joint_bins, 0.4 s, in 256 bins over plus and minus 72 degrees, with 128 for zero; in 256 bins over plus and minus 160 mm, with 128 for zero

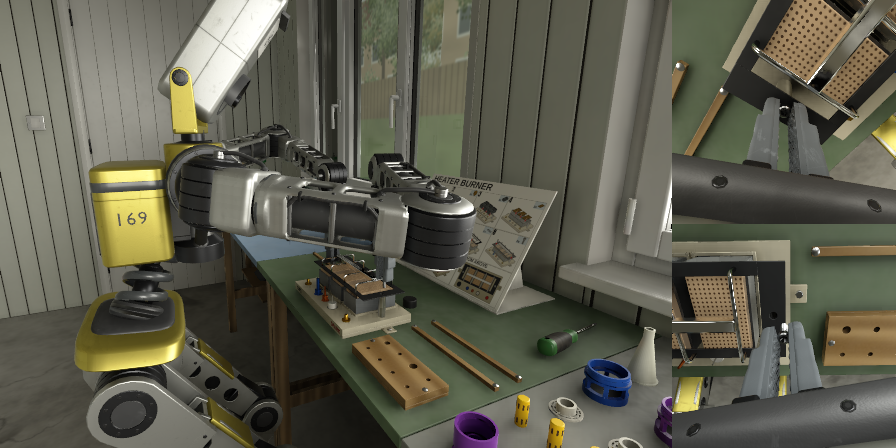R joints 81 42 -77 118 87 -99 -119, 372 -139 117, 0 -1 -100, 24 -97 0, 10. L joints 104 37 -110 118 -86 75 12, 366 116 83, 0 0 -100, -92 -39 0, 10. Torso joints 301. Base. Camera -6 -779 398, 38 89 -23, 92 -39 -1

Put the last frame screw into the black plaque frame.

127 125 126 126 126 129 122 1 126 128 130 128 127 130 38 1 129 128 128 128
